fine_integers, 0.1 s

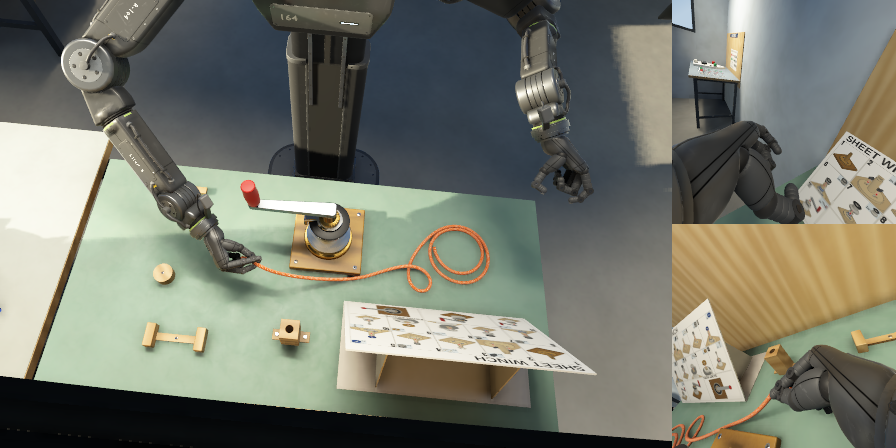R 523 -96 893, -5 93 -36, 98 -2 -20, 0, tips 12 40 103, 19 36 103, 5 40 104, -8 36 47, -18 35 43. L 413 469 1081, 79 -21 -57, -26 -97 0, 26, tips 13 -13 90, 14 -66 91, 6 -37 62, -9 -34 55, -19 -34 49. Camera 840 64 1819, -41 0 -91, -9 100 4
52331,-9585,89305,-15543,-13199,-8437,0,1197,4043,10309,1876,3559,10317,478,4028,10431,-847,3621,4712,-1816,3493,4283,41342,46946,108126,26574,-3552,13898,2576,1280,-1290,9012,1364,-6587,9120,556,-3666,6217,-851,-3354,5538,-1855,-3394,4883

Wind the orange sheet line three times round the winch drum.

47249,-12765,88693,-13822,-11653,-8665,0,1682,6879,8538,1334,2300,9616,303,2480,9465,-895,3573,4668,-1778,3434,4306,41346,46920,108138,26580,-3546,13903,2610,1282,-1258,9068,1366,-6590,9116,557,-3667,6226,-857,-3392,5472,-1818,-3399,4806
